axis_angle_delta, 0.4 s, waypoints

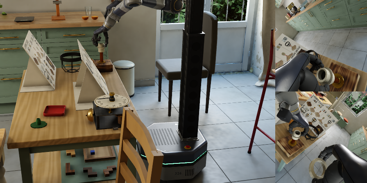R 414 -158 1091, 0 0 -100, 94 34 0, 53, tips 14 10 124, 24 78 125, 6 78 125, -10 43 56, -22 42 50. L 505 38 971, -1 1 -100, -88 48 1, 47, tips 15 -16 124, 23 -78 125, 6 -78 125, -10 -40 66, -21 -39 60. Base. Camera 577 2427 1576, -12 -92 -36, -99 13 1

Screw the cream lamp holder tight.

right position: 0.0 0.0 0.0; gripper: 3.8; thumb: 0.1 2.4 -0.3; index: -0.2 -1.1 -0.2; middle: 0.0 -1.1 -0.3; ring: 0.0 0.0 0.0; little: 0.1 -0.1 0.0
left position: 0.2 0.0 0.1; rotation: 0.00 0.00 1.00 43.2; gripper: 4.7; thumb: -0.1 0.0 0.0; index: 0.0 0.0 0.0; middle: 0.0 0.0 0.0; ring: 0.0 0.0 -0.1; little: 0.0 0.0 -0.1
base: 0.0 0.0 0.0
